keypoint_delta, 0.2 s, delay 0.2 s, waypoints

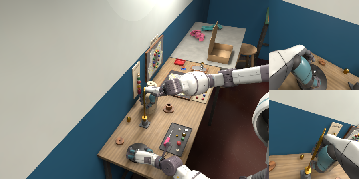R 34 956 1084, -31 95 -3, -54 -15 83, 20, tips 22 38 152, 33 78 153, 9 79 153. L -18 1091 841, -24 55 80, 97 14 20, 70, tips 21 -13 154, 30 -103 155, 6 -103 154. Base. Camera 1919, -2 61 79, 100 4 0

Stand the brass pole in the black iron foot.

R497500499498499502502501495t500500501i500498501m500497501 L500500500504501501496499499t500500500i500500500m500499500 B499501500
